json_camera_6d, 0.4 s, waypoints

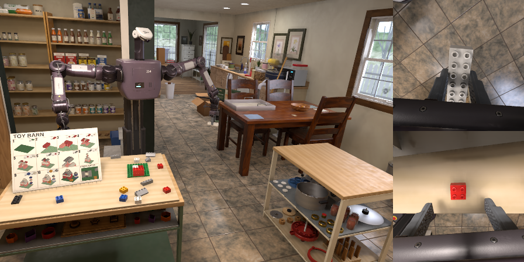R -798 129 1604, -5 94 34, -93 8 -36, 81. L 148 -73 2359, -5 94 33, 39 -28 88, 30. Base. Camera 789, 5 -94 -33
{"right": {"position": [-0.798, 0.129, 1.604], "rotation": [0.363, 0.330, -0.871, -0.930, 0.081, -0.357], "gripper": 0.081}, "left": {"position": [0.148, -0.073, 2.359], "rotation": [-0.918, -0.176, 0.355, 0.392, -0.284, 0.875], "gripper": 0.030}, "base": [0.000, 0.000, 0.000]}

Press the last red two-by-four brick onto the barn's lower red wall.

{"right": {"position": [-0.928, 0.152, 1.546], "rotation": [0.365, 0.330, -0.871, -0.930, 0.077, -0.360], "gripper": 0.081}, "left": {"position": [0.148, -0.073, 2.359], "rotation": [-0.918, -0.175, 0.355, 0.392, -0.283, 0.875], "gripper": 0.000}, "base": [0.000, 0.000, 0.000]}
